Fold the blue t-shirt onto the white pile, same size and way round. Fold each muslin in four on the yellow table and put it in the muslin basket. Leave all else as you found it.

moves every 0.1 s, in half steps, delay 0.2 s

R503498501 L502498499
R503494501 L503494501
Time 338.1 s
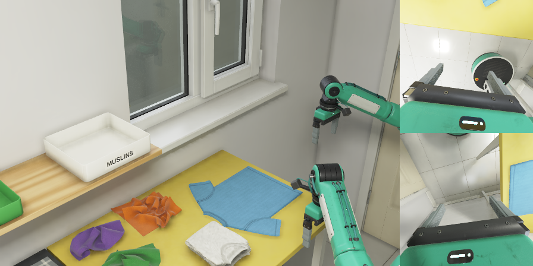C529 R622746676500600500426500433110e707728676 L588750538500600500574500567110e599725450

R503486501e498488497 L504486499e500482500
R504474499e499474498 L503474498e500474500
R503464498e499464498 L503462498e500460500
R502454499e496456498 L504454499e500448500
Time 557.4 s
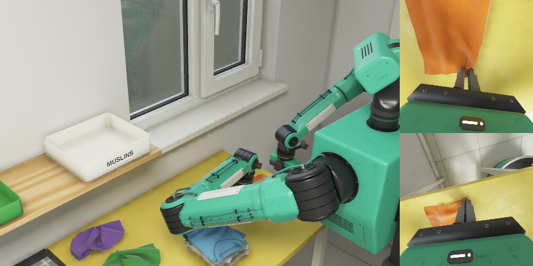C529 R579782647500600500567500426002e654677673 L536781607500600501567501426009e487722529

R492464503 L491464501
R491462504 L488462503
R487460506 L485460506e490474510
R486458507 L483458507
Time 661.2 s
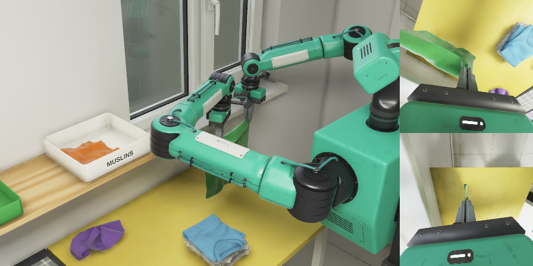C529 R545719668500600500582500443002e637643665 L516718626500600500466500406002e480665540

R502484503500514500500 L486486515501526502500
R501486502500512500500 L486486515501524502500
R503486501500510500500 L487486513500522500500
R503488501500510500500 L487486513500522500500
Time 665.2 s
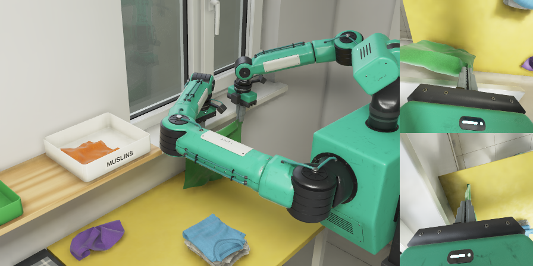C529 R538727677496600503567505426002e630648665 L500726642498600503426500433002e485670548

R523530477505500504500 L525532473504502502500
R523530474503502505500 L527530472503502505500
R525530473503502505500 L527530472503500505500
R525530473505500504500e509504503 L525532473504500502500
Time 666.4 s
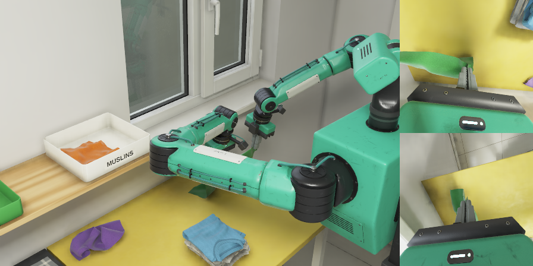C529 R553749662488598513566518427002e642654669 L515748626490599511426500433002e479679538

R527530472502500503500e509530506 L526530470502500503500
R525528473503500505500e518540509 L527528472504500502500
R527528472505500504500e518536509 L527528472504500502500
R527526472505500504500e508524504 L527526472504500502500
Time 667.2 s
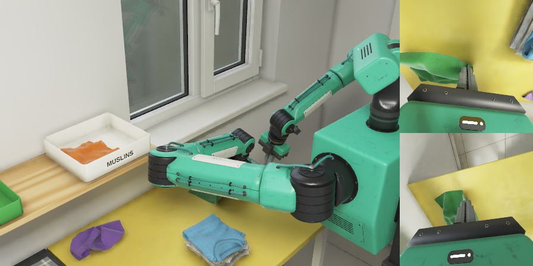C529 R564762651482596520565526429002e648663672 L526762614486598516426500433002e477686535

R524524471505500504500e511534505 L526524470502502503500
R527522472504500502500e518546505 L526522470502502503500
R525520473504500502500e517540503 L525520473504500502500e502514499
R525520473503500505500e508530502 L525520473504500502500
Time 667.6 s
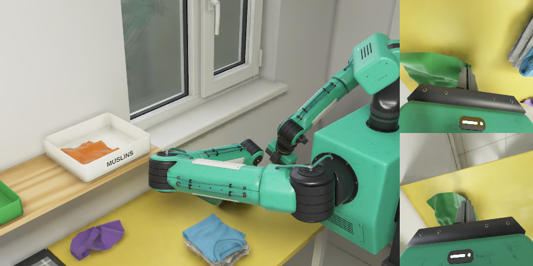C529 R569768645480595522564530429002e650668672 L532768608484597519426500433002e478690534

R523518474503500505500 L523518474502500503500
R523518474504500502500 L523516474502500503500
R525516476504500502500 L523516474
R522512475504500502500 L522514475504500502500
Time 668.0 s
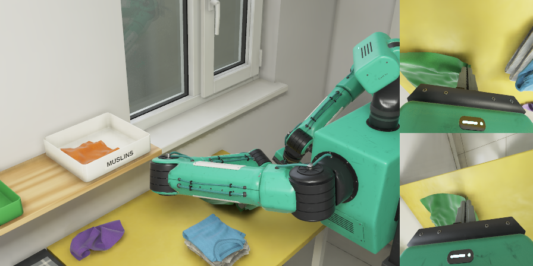C529 R575773639477594524563533430002e653675673 L537772603481596521426500433002e479693535

R523512477504500502500 L521512478
R521510478503500505500 L521510478502500503500
R520510479503500505500 L519510478
R518508480 L520508479504500502500
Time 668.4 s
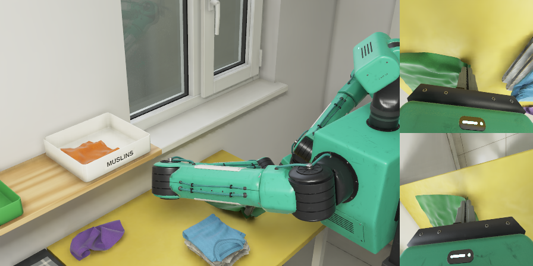C529 R580776635476593527563536431002e654680673 L542776598480595523426501433002e480697535

R518508480504500502500e509526499 L518508480
R516506481e513530498 L516506481501502502500
R516506484502500503500e518528498 L516504484501502502500
Re511516498 L510502490
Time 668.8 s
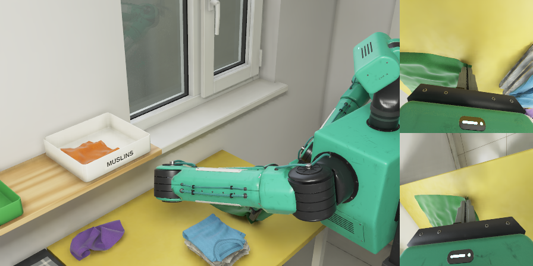C529 R584779630473592529562539432002e656685673 L546778593478594525426501432002e481700536

R504500495
hold
hold
hold
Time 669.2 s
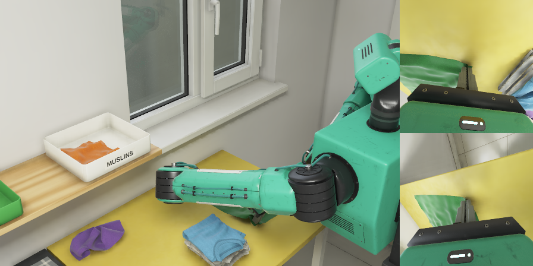C529 R586780628472591530561541433002e659689672 L548779591477594525426500433002e482702536

hold
L499500498
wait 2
R499498498500500500540 L502500499500500500540
R499498498500500500540 L502500499500500500540
R501498497502500499534 L500500500500500500536
L499498498
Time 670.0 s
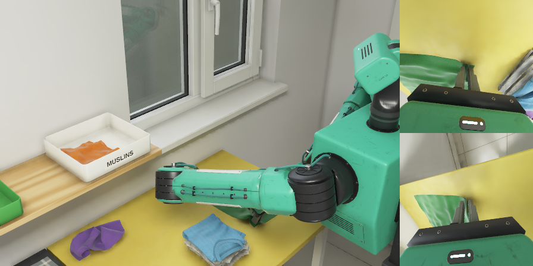C529 R586780629472591530561541432021e659689672 L548779592478594525426500433019e482702536

hold
hold
L501498497
R505496494 L497488488
R511494488 L492478481502498499500
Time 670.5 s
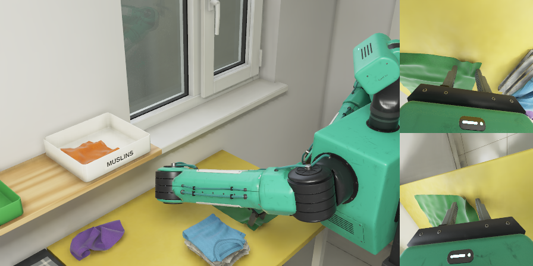C529 R586780628473591530562541433044e658689672 L548779592478594525426500433044e482702536

R513490484 L493472486499490496500
R511488485 L493470493496484491500
R507486493497500499500 L493468500495480489500
R503482498495500496500 L491466504497478488500
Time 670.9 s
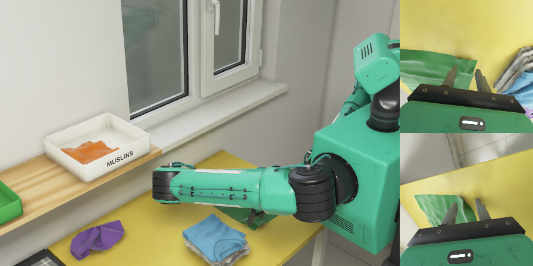C529 R588778626473591530562541433044e659689672 L547775589478594524428501431044e480700533

R502476499494500495500 L489470505495476486500
R497470499493500493500 L486476505495474486500
R497468502493500493500 L487484506498472489500
R498470504493500493500 L486488507499468491500
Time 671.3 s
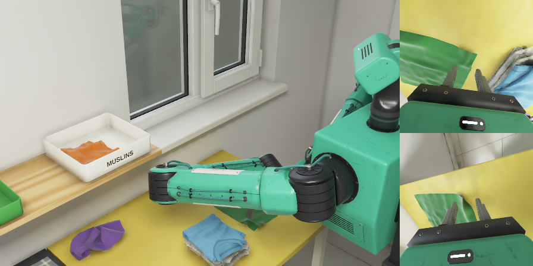C529 R589775626475593527563537431044e660686673 L544768590484597518441505420044e477697530

R497474507492500491500 L483490507498466494500
R494478509492500491500 L481490508498466494500
R490482510493500493500 L482492510500466493500
R486484515493500493500 L481492511500466493500
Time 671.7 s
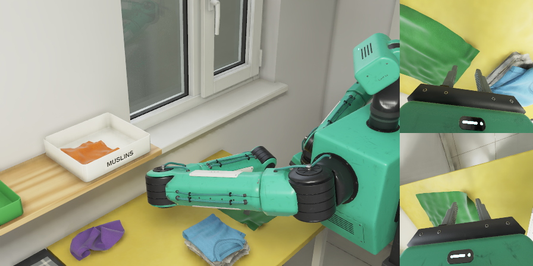C529 R588769627480596521565529429044e661680673 L541765592487598513462507408044e476698528

R482486520493500493500e491478501 L479494512500464493500
R479488522493500493500e488478501 L477494513500464493500e499500496
R479490522493500493500e487486499 L477494513500466493500
R477492523494500495500e491486501 L480496514500466493500
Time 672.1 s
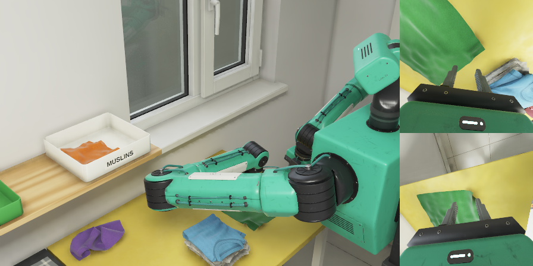C529 R585765631486598516566521428044e661675673 L537764595490599509488508401044e476699525

R477492523494500495500e488488501 L483496514500466493500
R479494522493500493500 L485498513500466493500
R482498520494500495500 L486500515499466496500
R484500519495500496500 L487504513498468497500
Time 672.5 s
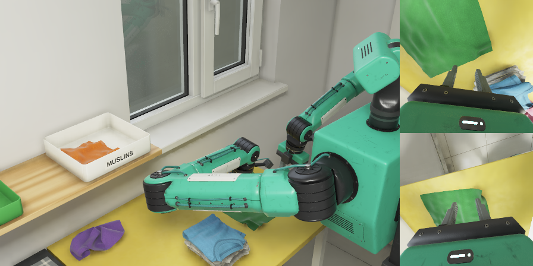C529 R580764636490599510567514427044e659672673 L532763598494600506515507401044e476699524

R485504517495500496500 L489504512498470497500
R486508515495500493500 L489506512498470497500
R486512512497500495500 L488510511498472497500
R486512512495500496500 L488512511499474498500
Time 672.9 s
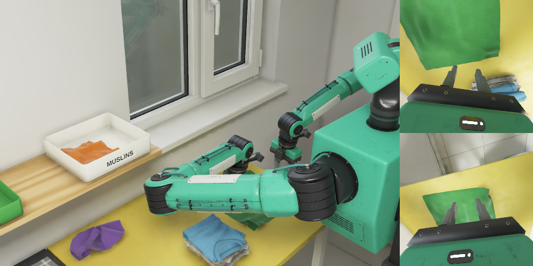C529 R576764641494600505567508426044e656672673 L529764601497600503539504408044e476702525

R489512512 L490510510499474498500
R491512511498500497500 L493510507499478498500
R491512508498500497500 L493510507501480497500
R492510506498500497500 L495508506501484497500
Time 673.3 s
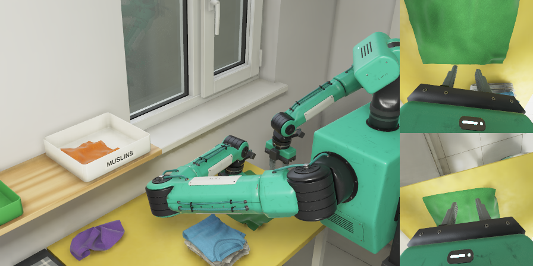C529 R573767644498600502568503426044e653673673 L526767604498600501558502418044e477704526

R495504503 L497504502499490498500
hold
hold
hold
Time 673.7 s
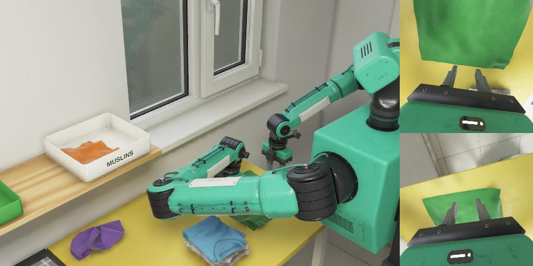C529 R571770646500600500567500426044e651675673 L525769606500600500567500426044e478706526

hold
R502504499 L500504500
R500512500 L500512500
R501518502 L500518500
R501522502 L500522500
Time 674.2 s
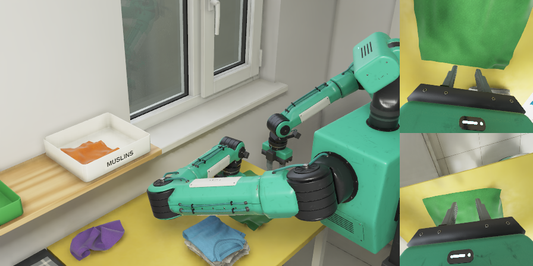C529 R571770646500600500567500426044e651675673 L525769606500600500567500426044e478706526

R500526500e490508500 L500526500
R498526501 L500528500e503510505
R499524503 L498526501
R501524502 L498522501
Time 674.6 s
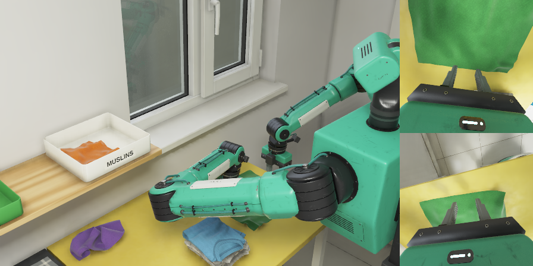C529 R571775647500600500568500426044e649677673 L525774606500600500567500426044e479709526

R501520502 L500518500
R501514502 L500512500
L500506500
L501502497
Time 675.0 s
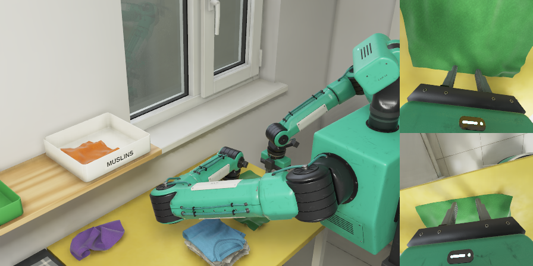C529 R571781647500600500568500426044e648680672 L524780607500600500567500426044e480711527

hold
hold
R501502497 L502502499
R501504497 L502504499
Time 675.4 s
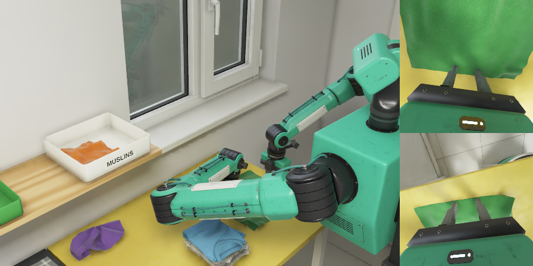C529 R571782648500600500567500426044e648681672 L524781607500600500567500426044e480711526

R500504500 L501504497
R500504500 L501504497
R501502497500500500497
R501502497500500500509
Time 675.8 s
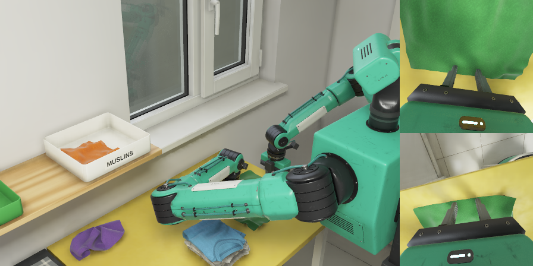C529 R571782648500600500567500426044e648681672 L525782607500600500567500426044e480711527

hold
hold
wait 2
R502502499500500500497 L499504498501500502497
L499504498501500502508
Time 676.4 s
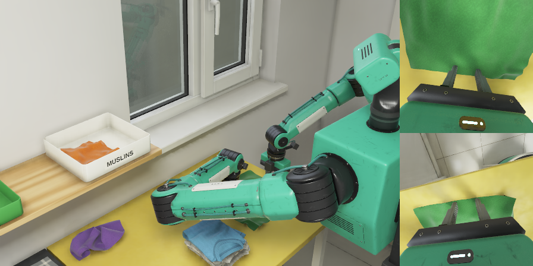C529 R571783648500600500567500426043e648681672 L525782607500600500567500426044e480711527

R501502497500500500497 L501504497500500500508
hold
R501502497500500500497 L501504497501500502497
hold
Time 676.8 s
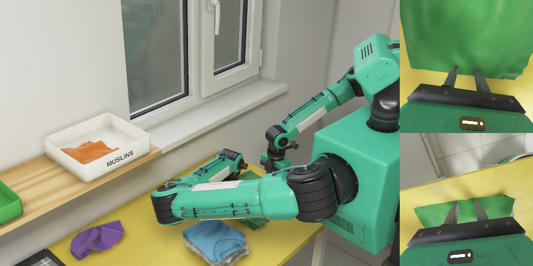C529 R571783648500600500567500426037e648681672 L524782607500600500567500426041e480711527

R502502499500500500497 L501504497500500500497
hold
R502502499500500500497 L499504498500500500497
hold
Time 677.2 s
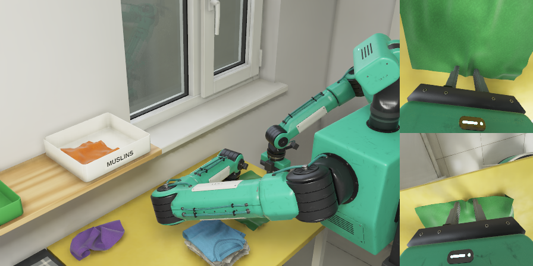C529 R571783648500600500568500426031e648682672 L525782607500600500567500426035e480712526

R502502499500500500497 L499504498501500502497
hold
R501502497500502500497 L501504497500500500497
hold
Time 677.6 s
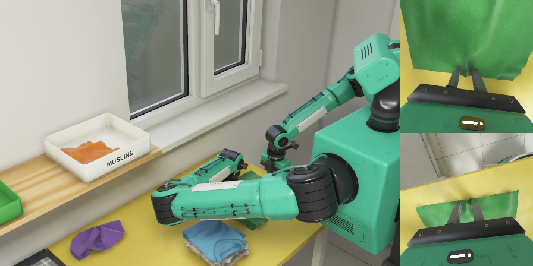C529 R571783648500600500568500426026e648682672 L524781607500600500567500426029e480712526

R502502499500500500497 L501504497500500500497
hold
R502502499500500500497 L501504497500500500497
hold
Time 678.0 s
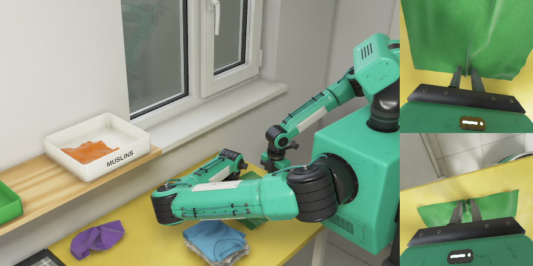C529 R571783648500600500567500426020e648682672 L524782607500600500567500426024e480712526

R502502499500500500497 L499504498501500502497
hold
R501502497500500500497 L501504497500500500497
hold
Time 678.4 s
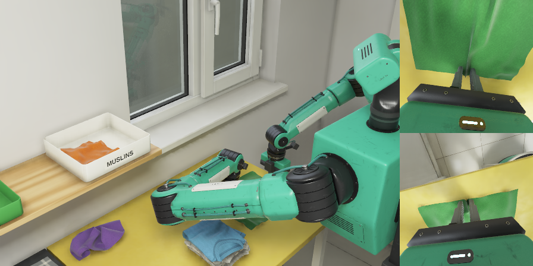C529 R571783648500600500567500426014e648682672 L524781607500600501567501426018e480712526

R502502499500500500497 L501504497500500500497
hold
R503502498500500500497 L501504497500500500497
hold
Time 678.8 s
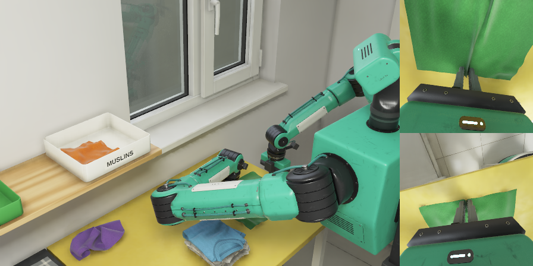C529 R571783648500600500567500426007e648682672 L524782607500600500567500426012e480712526

L499504498500500500497
hold
L501504497500500500497
hold
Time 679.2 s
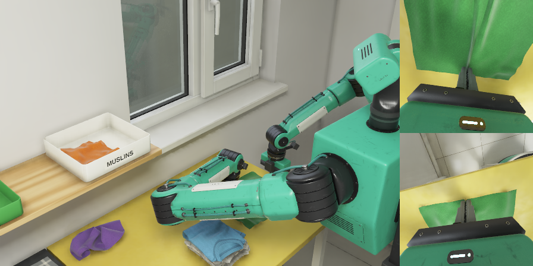C529 R571783648500600500567500426002e648682672 L524782607500600500567500426002e480712526

hold
L501504497498500501508
hold
L501504497500500500500
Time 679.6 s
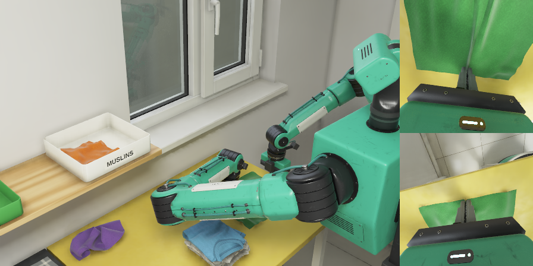C529 R571783648500600500567500426002e648682672 L524782607500600500567500426002e480712526

hold
hold
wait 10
L501504497500500500490
hold
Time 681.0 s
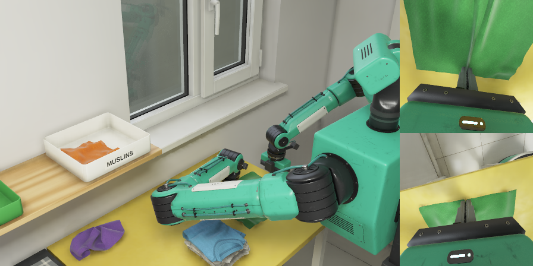C529 R571783648499600500567500426002e648682672 L524782607500600500567500426002e480712526

hold
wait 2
R502494499 L501498497
R502486499 L501490497
R501478497 L500480500
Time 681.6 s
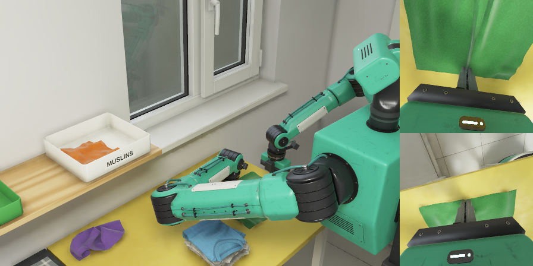C529 R571782648500600500567500426002e648682672 L524781607500600500567500426002e480712526

R501474497 L500472500
R500472500 L500470500
R500470500 L500470500
R498466501 L499468498
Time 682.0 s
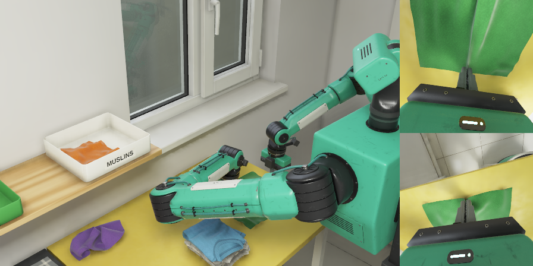C529 R571778648500600500567500426002e649680673 L524777607500600500567500426002e480710526

R498464501e498478501 L497466499
R498464501 L497464502
R498464501 L497462502
R497462502 L497460502
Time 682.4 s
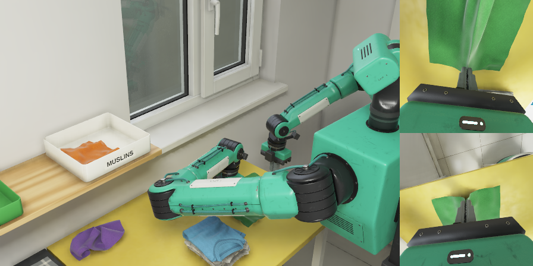C529 R570771648500600500567500426002e651676673 L524770608500600500567500426002e479707527

R495460503 L495460503
R492458506 L492458506
R490456510 L491456508e497472509
R488456511 L488458511
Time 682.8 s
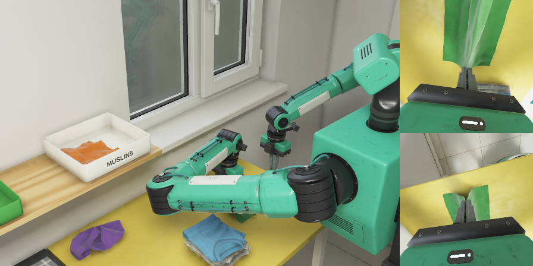C529 R569763649500600500567500426002e652672673 L523762609500600500567500426002e478703527

R485458513 L484458511
R483460514 L482460512
R480464516 L481462515
R480470516 L481470515
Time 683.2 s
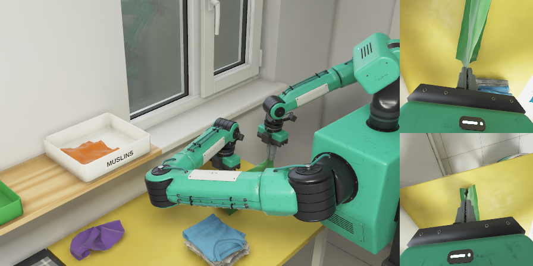C529 R566753653500600500567500426002e652668673 L519753611500600500567500426002e477698528

R480476516e481486496 L480476516
R478478517 L478480517
R474480523 L476482519501500502500
R473484524 L474482523
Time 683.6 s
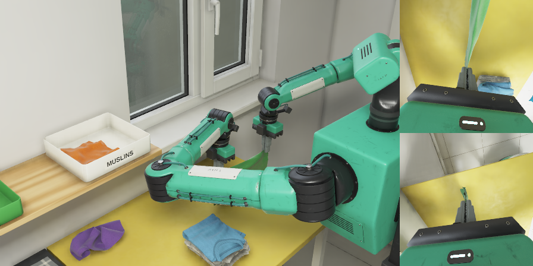C529 R561747657500600500567500426002e650664672 L515747615500600500567500426002e477694530

R473488524 L473484524
R474490523 L474490523
R476492521 L476494521
R478494520 L479496519
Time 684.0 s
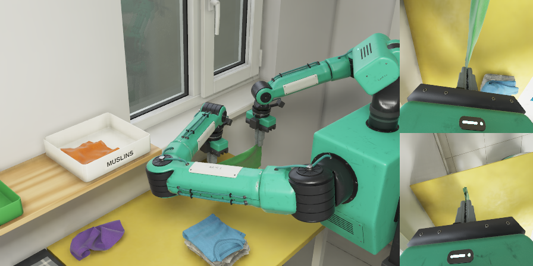C529 R555744662500600499567500426002e645664671 L509743621500600500567500426002e477692533

R482498520 L482498520
R484500519 L484500519
R486502515e478500496 L486502515
R486504512 L486504512
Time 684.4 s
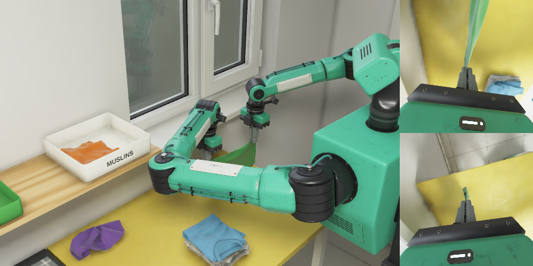C529 R551744667500600499567500426002e641665671 L505743626500600500567500426002e479691535

R490504510 L490506510
R495502506
L500498500
hold
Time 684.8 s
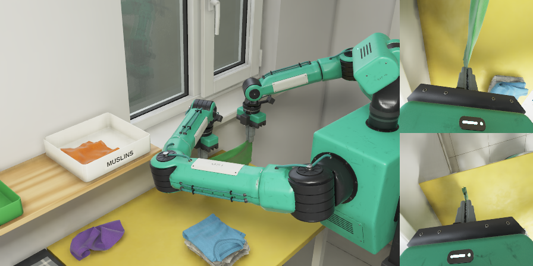C529 R548745670500600500567500426002e638665670 L502744629500600500567500426002e480691538

R502498496 L501498497
hold
hold
hold
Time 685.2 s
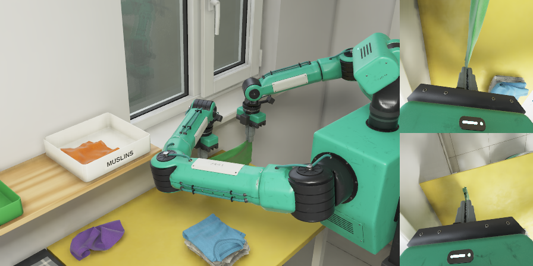C529 R548745670500600500567500426002e638665670 L502744629500600500567500426002e480691538

hold
hold
hold
hold
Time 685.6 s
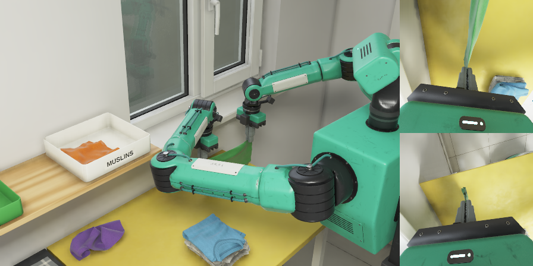C529 R548745670500600500567500426002e638665670 L502744629500600500567500426002e480692538

hold
hold
R502502496503500501500 L504502495501500502500
R504508492505500504500 L505508494503500505500
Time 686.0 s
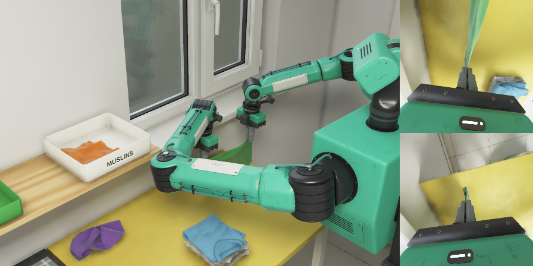C529 R548745670500600500567500426002e638665670 L502744629500600500567500426002e480692538

R508512490506500505500 L506512491506500505500
R510514490506500505500 L509514489506500505500e496504491
R509514489506500505500 L511516488506500505500
R511516488507500507500 L511514488506500505500
